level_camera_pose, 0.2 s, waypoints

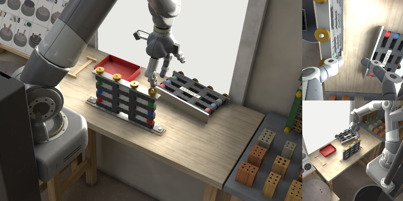R 82 953 1294, 0 100 -1, 50 1 87, 40, tips 0 -33 176, 30 125 157, 0 30 178, -30 125 157. Base. Camera 1975, 4 63 77, 100 -6 0
R520738574500600499550501587040t500500500i500500500m500500500r500500500 B500500500

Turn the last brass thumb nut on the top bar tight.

R527738567500600500550500587039t500501500m500499500
